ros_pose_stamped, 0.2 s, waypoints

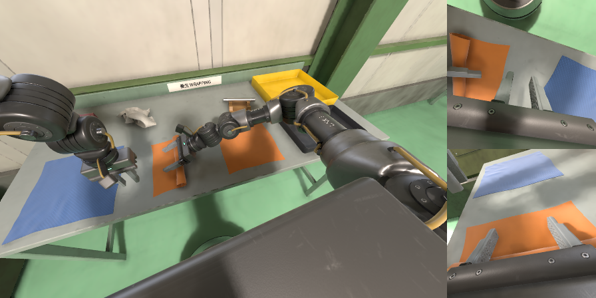R 522 61 25, 9 90 -43, 99 -10 0, 90. L 430 170 91, 0 -1 -100, 0 100 -1, 30. Base. Head -22 52. Camera 121 -27 523, 57 -23 -79, -37 -93 0
right_pose: {position: {x: 0.5221, y: 0.0606, z: 0.0248}, orientation: {x: -0.628, y: -0.564, z: -0.397, w: 0.359}}
right_gripper: {position: 0.0896}
left_pose: {position: {x: 0.4300, y: 0.1699, z: 0.0906}, orientation: {x: 0.000, y: -1.000, z: 0.003, w: 0.001}}
left_gripper: {position: 0.0298}
base: {forward: 0.0000, left: 0.0000, turn_left: 0.000}
head: {pan: -0.380, tilt: 0.904}

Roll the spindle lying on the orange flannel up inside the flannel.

right_pose: {position: {x: 0.5196, y: 0.0388, z: 0.0360}, orientation: {x: -0.627, y: -0.563, z: -0.400, w: 0.361}}
left_pose: {position: {x: 0.4296, y: 0.1696, z: 0.0907}, orientation: {x: -0.005, y: -1.000, z: 0.006, w: 0.003}}
left_gripper: {position: 0.0303}
